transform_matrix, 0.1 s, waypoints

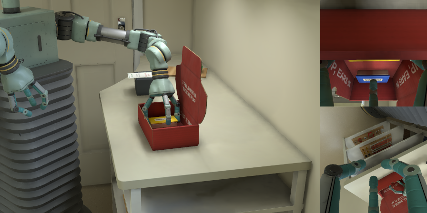R 428 -217 169, -1 43 -90, -3 90 43, 35, tips 0 -26 146, 22 13 146, -22 12 146. L 605 190 34, 30 -23 -93, 15 97 -19, 106, tips 0 66 146, 53 -32 146, -48 -28 147. Base. Camera 1481 -909 641, -59 72 -37, 78 63 0
right matrix: -0.999 -0.031 -0.011 0.428 -0.032 0.904 0.426 -0.217 -0.003 0.426 -0.905 0.169; gripper: 0.035; thumb: 0.000 -0.026 0.146; index: 0.022 0.013 0.146; middle: -0.022 0.012 0.146
left matrix: -0.942 0.151 0.301 0.605 0.084 0.971 -0.225 0.190 -0.326 -0.187 -0.927 0.034; gripper: 0.106; thumb: 0.000 0.066 0.146; index: 0.053 -0.032 0.146; middle: -0.048 -0.028 0.147
base: 0.000 0.000 0.000

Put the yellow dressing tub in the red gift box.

right matrix: -0.999 -0.040 -0.018 0.429 -0.044 0.906 0.422 -0.216 0.000 0.422 -0.906 0.169; index: 0.022 0.012 0.147
left matrix: -0.943 0.137 0.302 0.603 0.072 0.974 -0.217 0.191 -0.324 -0.183 -0.928 0.034; gripper: 0.104; thumb: 0.000 0.065 0.146; index: 0.052 -0.031 0.146
